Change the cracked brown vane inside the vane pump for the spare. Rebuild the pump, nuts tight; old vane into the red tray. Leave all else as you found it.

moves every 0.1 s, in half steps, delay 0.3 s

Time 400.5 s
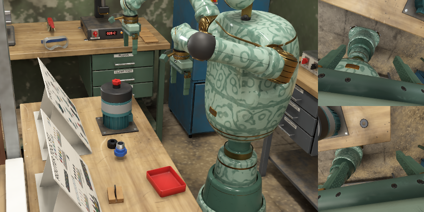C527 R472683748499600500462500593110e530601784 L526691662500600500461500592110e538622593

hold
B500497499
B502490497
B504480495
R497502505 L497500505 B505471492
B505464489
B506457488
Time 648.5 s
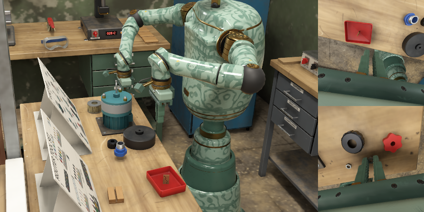C527 R465747746500600500471500596012e477663811 L507694598500600500467500594010e577644580

hold
hold
R500484500500480500500
R501468496500458500500
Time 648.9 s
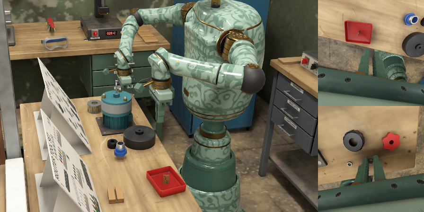C527 R465745746500600500471500596012e477662811 L507694598500600500467500594010e577644580

R501448489500432500500
R502432480500410500500
R502428472500400500500
R504430465500396500500
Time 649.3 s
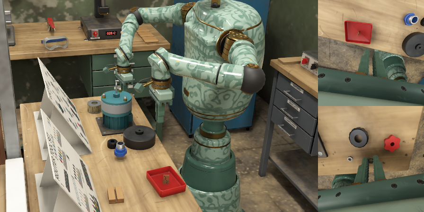C527 R465741745500600500450500587012e477661812 L507694598500600500467500594010e577644580

R504434457500396500500
R504436451502396499500
R505440446502396499500
R504442444500396500500
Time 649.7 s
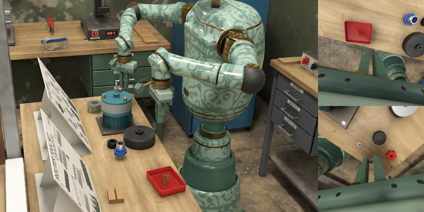C527 R466725738499600500404500527012e474655809 L507694598500600500467500594010e577644580

R505446442499396498500
R506450438499394498500
R505454434498394501500
R507458433498396501500
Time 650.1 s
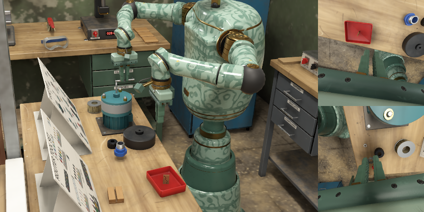C527 R467712726500600500414500450012e470650800 L507694598500600500467500594010e577644580

R506462431500396500500
R506466429498396501500
R507474425498396501500
R508484424498396501500
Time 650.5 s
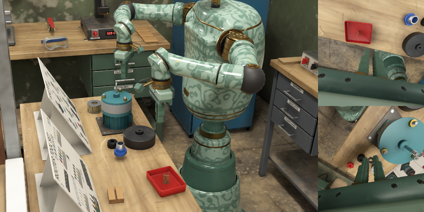C527 R468702712501600500477500403012e466648786 L507694598500600500467500594010e577644580

R508500422498396501500e508542422
R507516427498396501500e514556423
R505538442498400501500e521570437
R504554459499406502500
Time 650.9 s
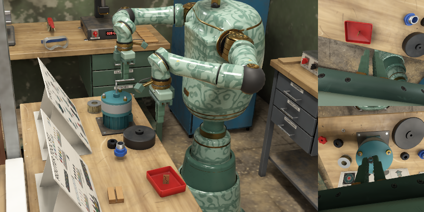C527 R470697695501600500555500416012e466651768 L507694598500600500467500594010e577644580

R502552479499424502500
R500538494498448501500
R500520500498474501500
hold
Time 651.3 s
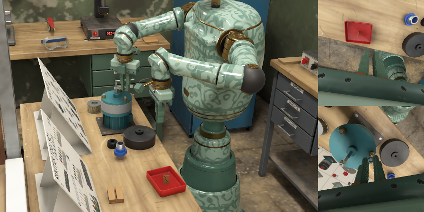C527 R471706683501600501597499475012e470665754 L507694598500600500467500594010e577644580

hold
R501506502500500500500
R501510502
R500512500
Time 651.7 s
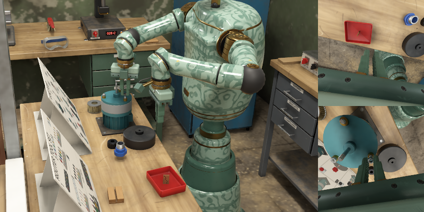C527 R471710683500600500600500492012e472671753 L507694598500600500467500594010e577644580

R500510500
hold
hold
R501500502
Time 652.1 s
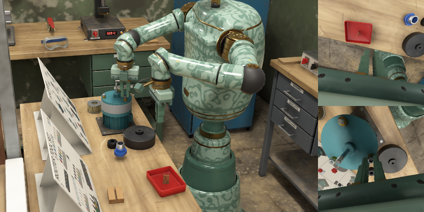C527 R471712683501600500600499492012e473672753 L507694598500600500467500594010e577644580

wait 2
R501502502
R501506502500506500500
R501506502500544500500
R501506502500586500500
R501506502502604499500e491478505
R501506502502608499500
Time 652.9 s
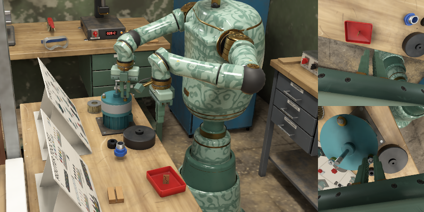C527 R471712683500600500600500490012e473673753 L508694598500600500467500594010e577644580

R502506501502610499500
R502506501502610499500
R502506501502610499500
R502506501500610500500e496480499
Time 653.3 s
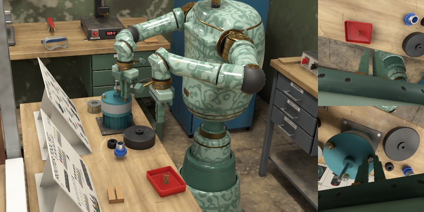C527 R471712683500600500568500427012e471668754 L508694598500600500467500594010e577644580

R502506501500608500500
R502506501502608499500
R502506501502606499500
R502506501500608500500
